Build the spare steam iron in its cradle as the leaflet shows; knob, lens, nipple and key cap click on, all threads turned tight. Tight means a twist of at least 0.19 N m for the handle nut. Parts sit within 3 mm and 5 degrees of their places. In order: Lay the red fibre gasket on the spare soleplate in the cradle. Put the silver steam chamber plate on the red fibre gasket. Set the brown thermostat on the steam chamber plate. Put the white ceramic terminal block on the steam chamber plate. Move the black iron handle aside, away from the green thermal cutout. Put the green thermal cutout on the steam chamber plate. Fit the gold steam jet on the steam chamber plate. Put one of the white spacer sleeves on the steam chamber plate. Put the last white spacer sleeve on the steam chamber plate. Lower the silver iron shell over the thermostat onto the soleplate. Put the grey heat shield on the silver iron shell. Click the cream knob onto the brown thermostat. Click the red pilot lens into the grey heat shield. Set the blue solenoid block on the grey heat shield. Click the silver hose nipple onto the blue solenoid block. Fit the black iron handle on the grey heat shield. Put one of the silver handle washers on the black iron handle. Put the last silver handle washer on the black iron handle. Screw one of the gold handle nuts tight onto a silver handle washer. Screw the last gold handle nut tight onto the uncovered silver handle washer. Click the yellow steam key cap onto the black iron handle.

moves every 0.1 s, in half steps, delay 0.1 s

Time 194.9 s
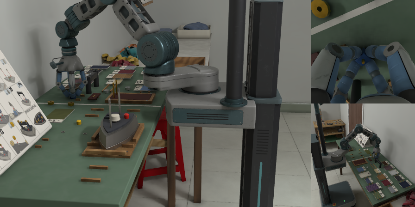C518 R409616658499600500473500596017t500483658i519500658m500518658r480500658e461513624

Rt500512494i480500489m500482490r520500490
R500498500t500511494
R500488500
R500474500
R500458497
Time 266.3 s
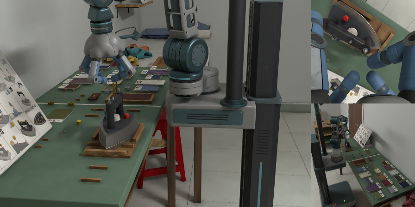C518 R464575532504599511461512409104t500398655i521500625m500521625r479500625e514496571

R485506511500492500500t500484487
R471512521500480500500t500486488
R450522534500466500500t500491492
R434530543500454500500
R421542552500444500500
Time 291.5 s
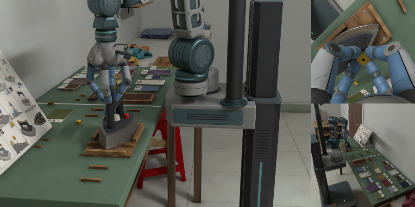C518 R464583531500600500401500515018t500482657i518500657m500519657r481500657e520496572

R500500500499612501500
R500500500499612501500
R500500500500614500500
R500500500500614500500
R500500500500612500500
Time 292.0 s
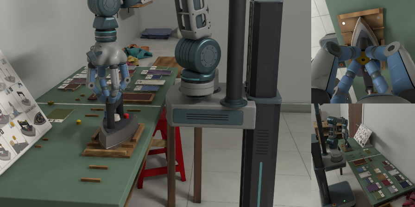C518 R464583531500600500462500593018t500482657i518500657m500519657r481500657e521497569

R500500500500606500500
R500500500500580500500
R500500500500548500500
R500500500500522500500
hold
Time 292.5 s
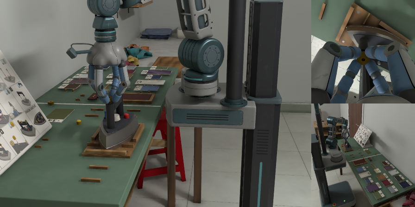C518 R464583531500600500541500591018t500482657i518500657m500519657r481500657e522497568

hold
R500500500500528500500
R500500500500554500500
R500500500500550500500
R500500500500532500500
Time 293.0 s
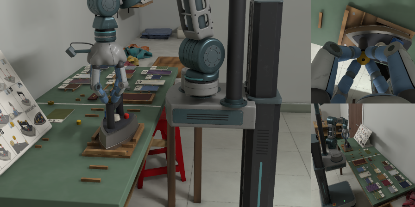C518 R464583531500600500560500580018t500482657i518500657m500519657r481500657e522497568

Rt500510495i481500490r517500492
R500500500500504500500
hold
hold
Rt500508497i486500493m500487494r513500494
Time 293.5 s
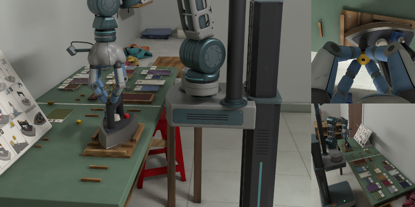C518 R464583531500600500571500570018t500482657i519500657m500519657r481500657e522497568

Rt500503499i495500498m500496498r504500498
Rt500499500i501500500m500501500r499500500
Rt500497500i503500500m500503500r497500500
Rt500496500i504500500m500504500r496500500
hold
Rt500498500i503500500m500501500
Rt500498500r498500500
R500500500500496500500m500501500r499500500
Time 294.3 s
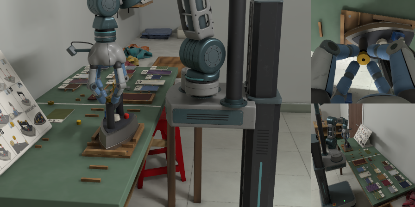C518 R464583531500600500571500570028t500477657i524500658m500524657r477500658e522497568

R500500500500472500500
R501500501500442500500
R500500503500414500500e503500500
R499500501500396500500
R500500500500390500500
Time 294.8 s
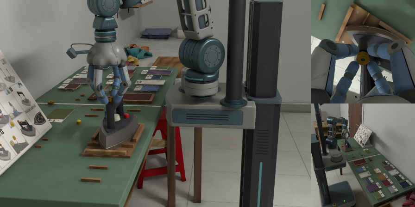C518 R464583531500600500530500595030t500476657i524500658m500525657r476500658e522497568

R500500500500388500500
R501500501500386500500
R501498501500386500500
R500500500500388500500
R500500500500388500500
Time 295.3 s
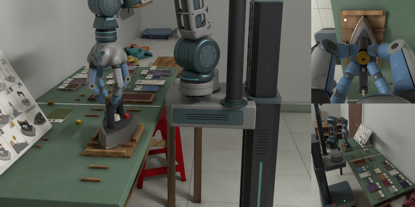C518 R464583531500600500433500574030t500476657i524500658m500525657r476500658e521496570

R500500500500388500500e496500504
R500500500500388500500
R500500500500388500500
R499500501501386499500
R499500501501386499500
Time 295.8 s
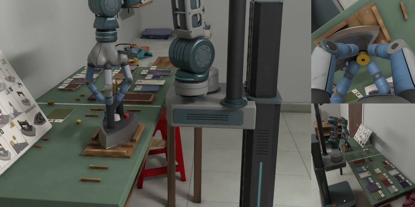C518 R464583531499600500402499479030t500476657i524500658m500525657r476500658e520496572

R500500500500388500500
R500498500500388500500e492498510
R500498500501388499500
R500500500501388499500
R499502501500388500500
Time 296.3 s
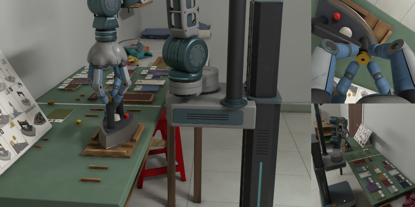C518 R464583531500600500469500405030t500476657i524500658m500525657r476500658e517496575

R500500500500388500500
R503498500500388500500e489500512
R500500500500388500500
R499500501500388500500
R499500501500386500500
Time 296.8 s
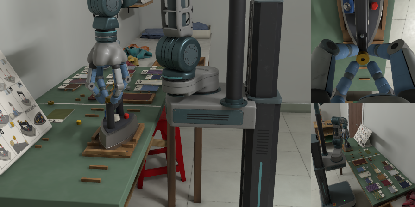C518 R464583531500600500566500425030t500476657i524500658m500525657r476500658e513496579

R500500500500386500500e485500513
R500500500500388500500
R501500501500394500500
R501500501500416500500
R500498500500442500500
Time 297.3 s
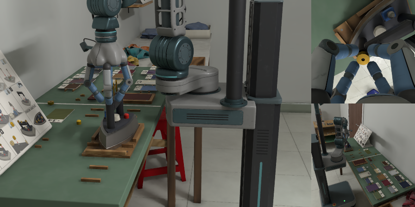C518 R464583531500600500599500516030t500476657i524500658m500525657r476500658e509495583

R500498500500470500500
R500500500
hold
hold
Rt500505500i495500500m500490500r505500500
hold
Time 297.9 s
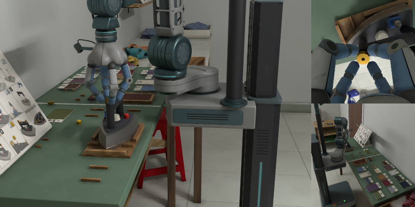C518 R464583531500600500594500534030t500476657i524500658m500525657r476500658e507495585

Rt500505500i495500500m500495500r505500500
Rt500499500m500501500r505500500
Rt500503498i495500498m500494497r504500498
Rt500507496i490500495m500487494r509500495
Rt500511495i484500492m500482492r514500492
Ri484500492m500483492r515500493
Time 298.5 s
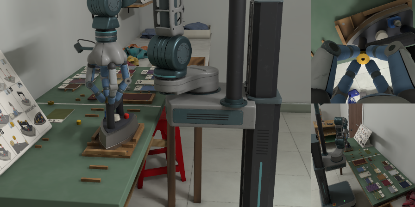C518 R464583531500600500594500534021t500480657i520500658m500519658r481500658e507495585

R499500501500514500500r514500493
R499498501500542500500
R500498500500574500500e516500485
R500500500500598500500
R500500500500608500500
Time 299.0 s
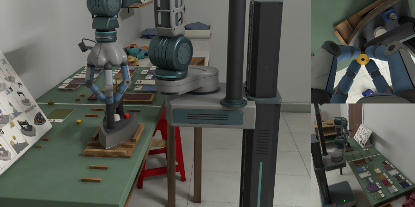C518 R464583531500600500600500505019t500481657i519500657m500518658r481500657e509495583

R499498501500612500500
R499498501500612500500
R500500500500612500500e519502480
R500500500500614500500
R501498501500614500500
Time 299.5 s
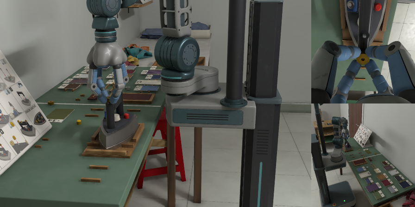C518 R464583531500600500557500418019t500481657i519500657m500518658r481500657e513496579

R501500501500612500500
R501500501500612500500
R501498501501612499500
R501498501501612499500
R501500501500612500500
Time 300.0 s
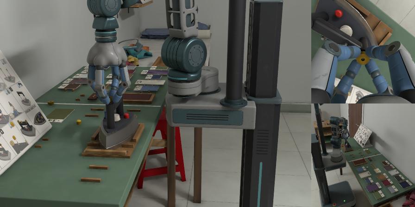C518 R464583531500600500457500410019t500481657i519500657m500518658r481500657e517496575

R501500501500614500500e515500484
R501498501500614500500
R501500501500612500500
R501500501500612500500
R501498501500612500500
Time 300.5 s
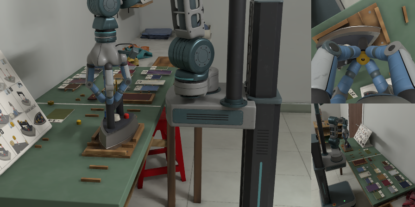C518 R464583531500600500400500491019t500481657i519500657m500518658r481500657e520496572

R500498500500612500500
R500500500500612500500
R500500500500614500500
R501498499500614500500
R500498500500612500500
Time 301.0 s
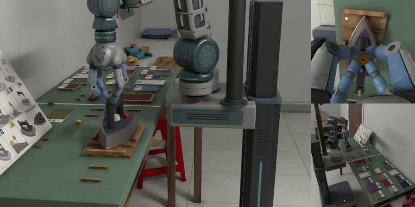C518 R464583531500600500442500582019t500481657i519500657m500518658r481500657e521496570

R500500500499612501500
R500500500499604501500
R500498500500590500500
R500498500500562500500
R500500500500528500500
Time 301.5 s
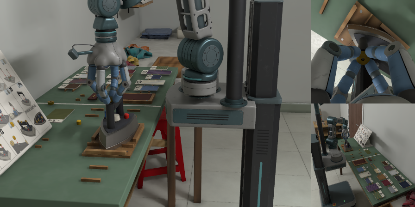C518 R464583531500600500534500594019t500481657i519500657m500518658r481500657e522497568

hold
R500498500500500500500
hold
R500500500500516500500
R500500500500544500500e506504492
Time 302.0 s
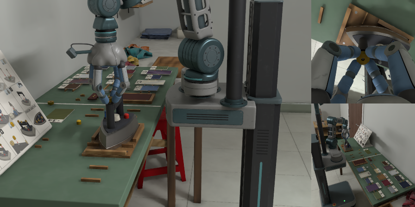C518 R464583531500600500547500588019t500481657i519500657m500518658r481500657e522497568

R500498500500550500500
R500498500500534500500t500508497i485501492m500483491r514501493
R500500500500516500500
hold
hold
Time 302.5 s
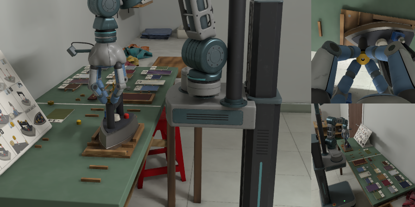C518 R464583531500600500571500570019t500480657i519500657m500518658r481500657e523497567

Rt500506498i489501495m500487494r511501495
Rt500502499i496500498m500496498r504500498
Rt500499500i501500500m500501500r499500500
Rt500497500i503500500m500503500r497500500
Rt500496500i503500500m500503500r496500500
hold
Rt500499500i502500500m500503500
hold
R500500500500496500500r499500500
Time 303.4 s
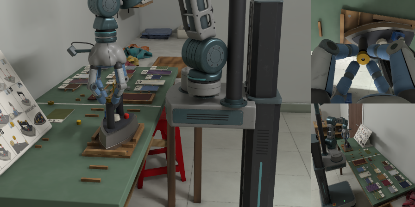C518 R464583531500600500571500571028t500476657i524500658m500523658r477500657e523497567

R500500500500472500500t500499500
R500500500500442500500
R500498500500414500500
R500498500500398500500
R499500501500390500500
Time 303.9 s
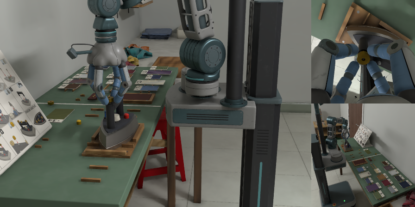C518 R464583531500600500530500595030t500475657i524500658m500524658r476500657e523497568

R497500500500388500500
R500500500500386500500
R500500500500386500500
R500500500500388500500e497500503
R500500500500388500500
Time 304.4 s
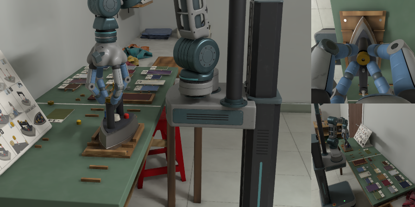C518 R464583531500600500426500567030t500475657i524500658m500524658r476500657e521496570

R501500499500388500500
R499500501500388500500
R499500501501388499500
R500498500501386499500
R500500500500386500500e493498507
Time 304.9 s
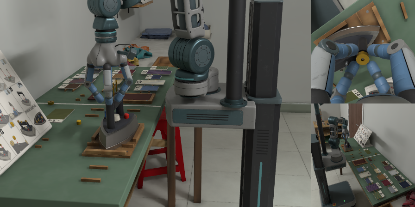C518 R464583531500600500402500480030t500475657i524500658m500524658r476500657e519496572

R499500501499388499500
R500500500500388500500
R500500500500388500500
R501500501500388500500
R501500501500388500500
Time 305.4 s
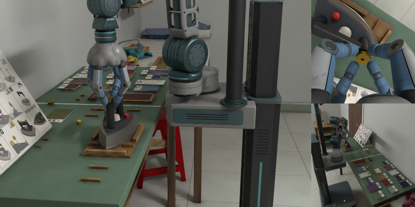C518 R464583531500600500469500405030t500475657i524500658m500524658r476500657e517496575

R499500501500388500500e490500509
R500500500500388500500
R500498500500388500500
R500498500500386500500
R499500501500386500500
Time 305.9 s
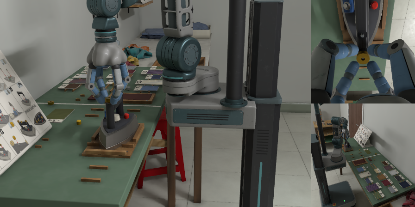C518 R464583531500600500566500425030t500475657i524500658m500524658r476500657e513496579

R500500500500388500500
R500500500500388500500e487500512
R500500500500392500500
R500500500500416500500
R499500501500446500500
